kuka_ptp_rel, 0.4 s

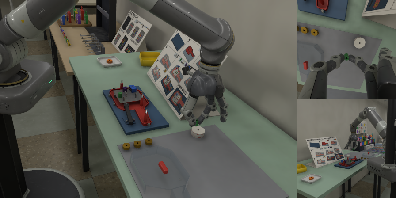R joints 0 43 -5 71 -18 80 -68, 723 -41 968, -1 1 -100, 78 63 0, 9, tips 0 -17 175, 30 106 172, 0 15 178, -30 95 176. Torso joints 719. Base. Camera 607 -769 1450, -6 86 -51, 99 12 9

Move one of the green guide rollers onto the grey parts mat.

PTP_REL {A1 0.69, A2 6.08, A3 0.63, A4 -1.59, A5 1.57, A6 -5.17, A7 1.36}
GRIP(0.0)
